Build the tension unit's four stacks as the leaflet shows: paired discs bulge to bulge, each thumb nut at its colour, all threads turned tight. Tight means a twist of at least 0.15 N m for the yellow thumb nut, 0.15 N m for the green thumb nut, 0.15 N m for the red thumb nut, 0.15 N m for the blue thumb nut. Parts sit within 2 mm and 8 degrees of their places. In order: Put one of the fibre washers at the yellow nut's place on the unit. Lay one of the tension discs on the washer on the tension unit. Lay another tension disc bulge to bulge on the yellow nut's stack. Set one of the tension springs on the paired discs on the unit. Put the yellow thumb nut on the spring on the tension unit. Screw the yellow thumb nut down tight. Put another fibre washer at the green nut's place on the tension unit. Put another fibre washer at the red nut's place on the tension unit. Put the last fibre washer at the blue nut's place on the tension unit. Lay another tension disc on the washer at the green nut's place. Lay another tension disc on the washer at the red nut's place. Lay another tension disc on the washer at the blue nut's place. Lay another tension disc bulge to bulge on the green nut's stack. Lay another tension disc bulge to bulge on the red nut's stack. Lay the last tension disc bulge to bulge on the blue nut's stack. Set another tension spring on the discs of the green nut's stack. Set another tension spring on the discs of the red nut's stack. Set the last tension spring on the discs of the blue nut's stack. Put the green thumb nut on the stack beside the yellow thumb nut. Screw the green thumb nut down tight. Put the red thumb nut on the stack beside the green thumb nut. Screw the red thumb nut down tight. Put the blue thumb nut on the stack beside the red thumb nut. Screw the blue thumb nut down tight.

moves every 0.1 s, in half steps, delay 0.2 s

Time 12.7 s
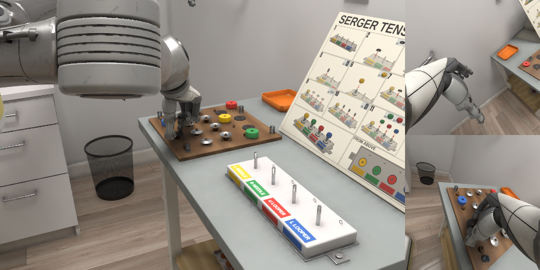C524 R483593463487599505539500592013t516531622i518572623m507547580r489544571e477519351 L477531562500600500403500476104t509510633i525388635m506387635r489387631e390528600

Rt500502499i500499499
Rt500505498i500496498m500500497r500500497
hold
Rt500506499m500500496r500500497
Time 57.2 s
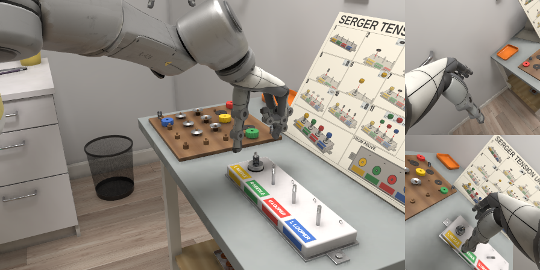C524 R524575418500600500581500558090t509495634i522610636m504594635r489543571e457502330 L477531562500600500403500476104t509510633i525388635m506387635r489387631e390528600

hold
R497494512t501505501i500498500m500495500
R493492526500502500500t501509501i500495500m500491500
R490494542t502511500i500493499m500488500
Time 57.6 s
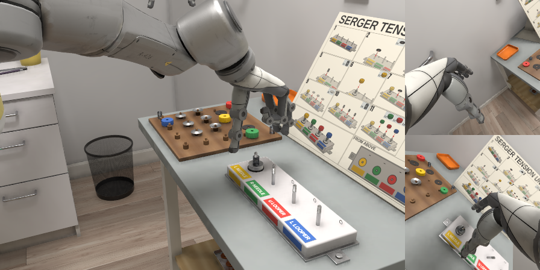C524 R524575418500600500581500558104t509490633i526611635m507612635r489543571e457502330 L477531562500600500403500476104t509510633i525388635m506387635r489387631e390528600

R488500557500504500500t502510500i500495498m500489500
R485504573t502509500m500489500
R482508587500504500500t502510500i500496499m500489500e549504560
R480510599500506500500t502510500i500493500m500489500e555506576
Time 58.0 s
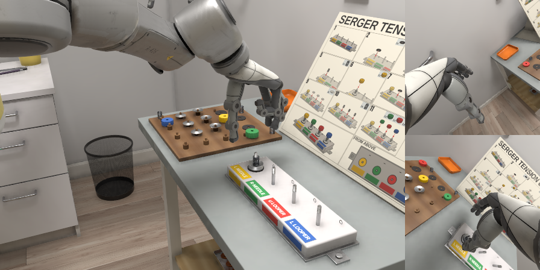C524 R523574426500600500582500557082t511502634i525601636m507600635r489543571e461502334 L477531562500600500403500476104t509510633i525388635m506387635r489387631e390528600

R479512607502506500500t502510500i500490500m500490500e558510590
R477514611502506500500t502510500i500490500m500490500e556512594
R477516611502506498500t502509500i500490500m500495500e550510598
R477516609500506498500t501507500i500489500m500495500e547514604
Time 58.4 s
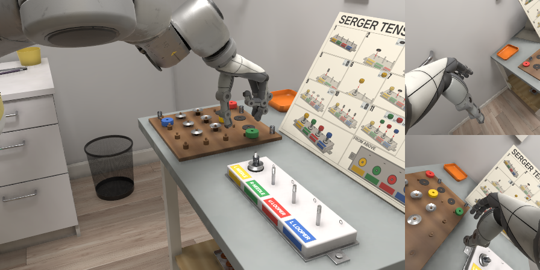C524 R519577449499600500585501553056t513516634i525591635m507584635r489543571e472504349 L477531562500600500403500476104t509510633i525388635m506387635r489387631e391528600

R479516605t500502500i500490500m500496500e539516602
R480514595500504500500t500502500i500496500m500497500
R482514583502504500500t500499500i500501500m500499500
R485512569502504498500t500507499i500498500m500497499r500500499
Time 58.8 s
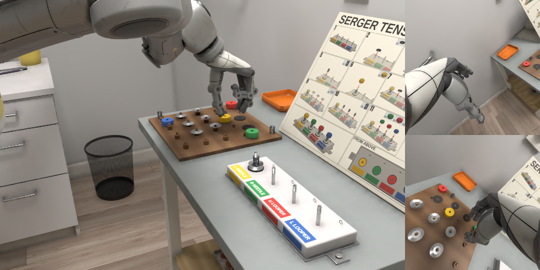C524 R515580471499600500586501550038t514523634i525578635m507577635r489543571e481506369 L477532563500600500403500476104t509510633i525388635m506387635r489387631e390528600

R488514553502504498500t500500501i500499500m500500501r500501500
R491516530t500502500m500499500r500501500
R495516512t500498500i500499500m500501500r500500501
R498510502
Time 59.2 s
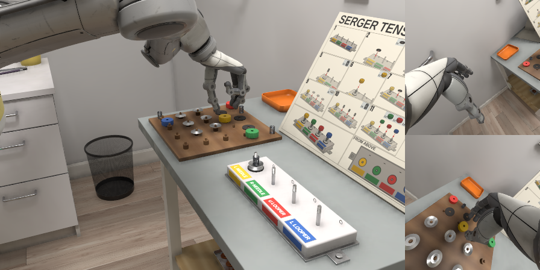C524 R512584485500600500588500547035t514526634i525577635m507576635r489544571e485509384 L477532563500600500403500476104t509510633i525388635m506387635r489387631e391528600

Rt500499500m500501500
hold
hold
hold
hold
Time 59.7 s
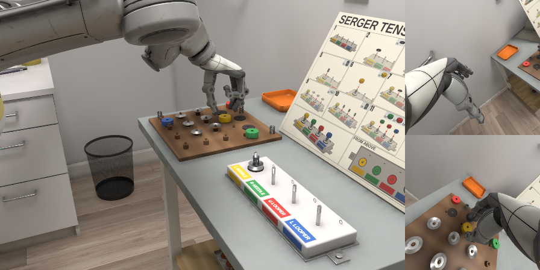C524 R512586486500600500588500547036t514525634i525576635m507576635r489544572e485511386 L477531562500600500403500476104t509510633i525388635m506387635r489387631e391528600

R500498496
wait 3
R498508496e500500506
R500516494e502508504
R500520496
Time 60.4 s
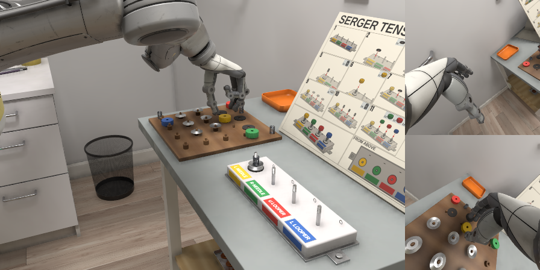C524 R512586486500600500588500547036t514525634i525576635m507577635r489544572e485511386 L477532563500600500403500476104t509510633i525388635m506387635r489387631e391528600

R500520498500500500500
R498518498
R498514498
hold
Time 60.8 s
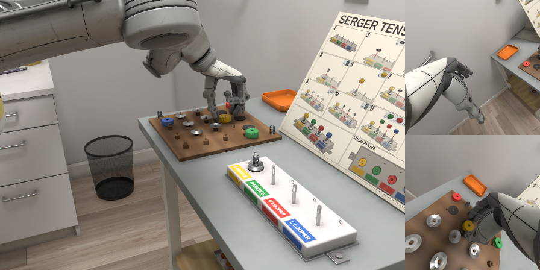C524 R512590485500600500588500547036t514525634i525576635m507577635r489544572e486513386 L477531562500600500403500476104t509510633i525388635m506387635r489387631e390528600

hold
hold
R498500498t500503500i500498500m500497500
R496500498t501505500i500496500m500495500
hold
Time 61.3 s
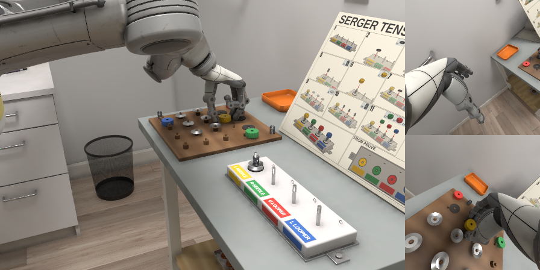C524 R512592485500600500588500547036t514525634i525576635m507577635r489544572e486515387 L477532562500600500403500476104t509510633i525388635m506387635r489387631e390528600

Rt501504500i500496500m500495500
R498498498t501503500i500496500m500495500
Rt501503500i500496500m500495500
Rt500499500i500496500m500501500
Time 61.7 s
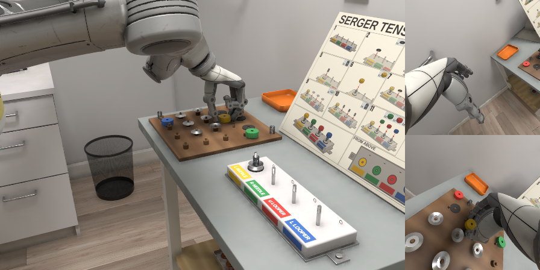C524 R512592485500600500588500547026t515530634i525572635m507571635r489544572e486515387 L477532563500600500403500476104t509510633i525388635m506387635r489387631e390528600

Ri500498500m500501500
Rt500505499i500499500m500497499r500500499
Rt501511498i500498499m500494498r500500497
R500496498t501507499i500500499m500497499
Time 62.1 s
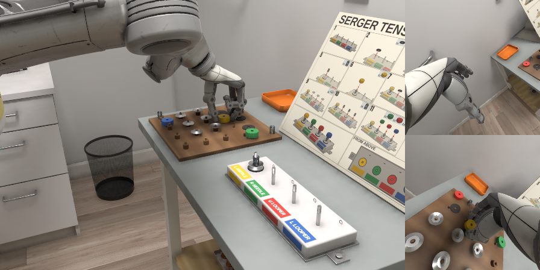C524 R512592486500600500588500547024t515529634i525569635m507570636r489544572e486515387 L477532563500600500403500476104t509510633i525388635m506387635r489387631e390528600

R500490498t500506499i500498499m500497499r500500497
R498484498t500507498i499497499m500496498r500500497
R498478498t501507498r500500497
R498472496500498500500t501508498i499496499m500495498r500500497
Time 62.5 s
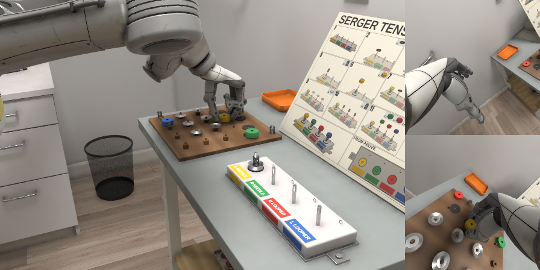C524 R512591486500600500588500547022t515531634i526570635m507569635r489544569e486514387 L477532563500600500403500476104t509510633i525388635m506387635r489387631e390528600

R501466486500488500500t501508498r500500497
R505462470500476500500t501508498r500501497
R509466442500462500500t501508498r500501497e481468427
R512472419500450500500t501509498
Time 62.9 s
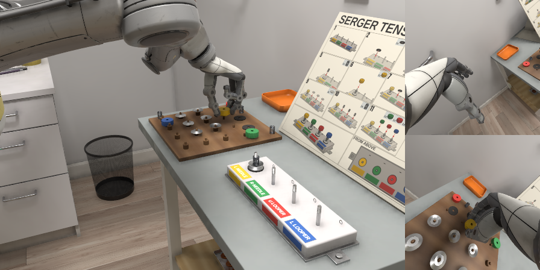C524 R512586485500600500587500550022t515531634i525569635m507569635r489544565e485511385 L477532563500600500403500476104t509510633i525388635m506387635r489387631e390528600

R516476403500440502500t501510497i500496499m499494498r500501498
R515480397500438502500t501511497i500495499
R518482399500438502500t501511497r500501499
R518482403500440500500t501510498i499495499r499501499
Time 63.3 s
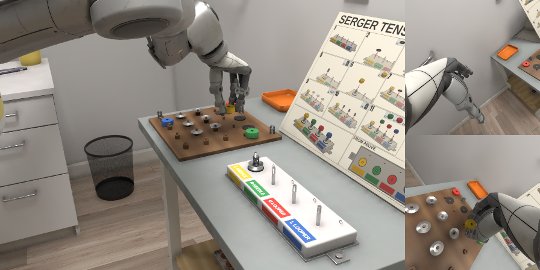C524 R514581470500600499565501576021t515531634i525569635m507569635r489545562e480505367 L477531562500600500403500476104t509510633i525388635m506387635r489387631e391528600

R518480403500440500500t501510498e475514437
R516482399500438502500t501510498e483546437
R515486395500436502500t501511498
R515488395500436502500t501511497
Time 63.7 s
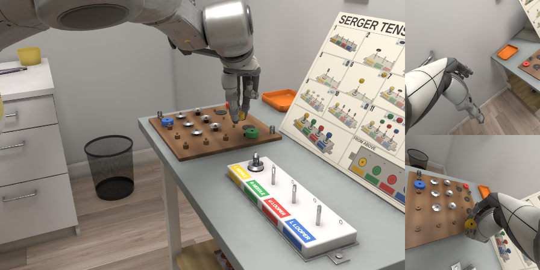C524 R518577451501600499528500596021t515531634i526569635m506568635r489546560e472501352 L477531563500600500403500476104t509510633i525388635m506387635r489387631e390528600

R514490403498438502500t501511497
R512494413498442504500t500510497
R509502430500452502500t500510497e510524506
R508512444500464502500t500510497
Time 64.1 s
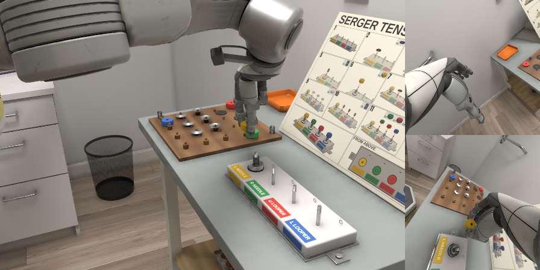C524 R522575430501600500485500599021t515532634i526569635m506568635r488546560e470511342 L477531562500600500403500476104t509510633i525388635m506387635r489387631e390528600

R502516466498476502500t500510497
R499518486496488502500t500510497
R498512498t500510498
R498504500498498500500t500510498
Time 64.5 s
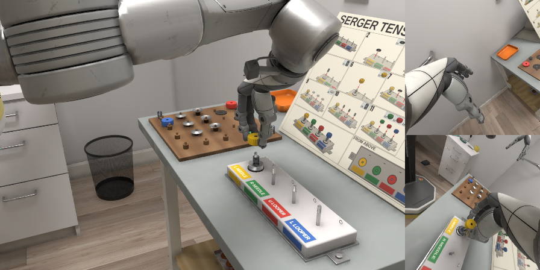C524 R523576419500600501459499591021t515532634i526569635m506568635r488546560e471515342 L477531562500600500403500476104t509510633i525388635m506387635r489387631e391528600

Rt500510498
Rt500510497
Rt500510497
Rt500510497
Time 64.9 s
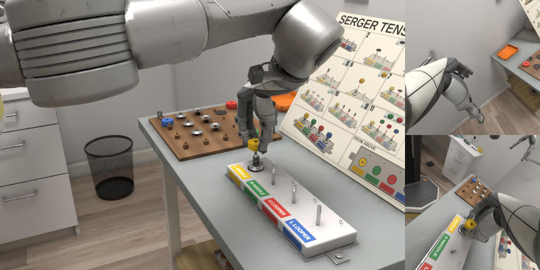C524 R523578418500600500457500590021t515531634i526569635m506568635r488546560e471516343 L477531562500600500403500476104t509510633i525388635m506387635r489387631e391528600

Rt500510498
Rt500510498
R498500500t500510498m500495499
Rt500511497
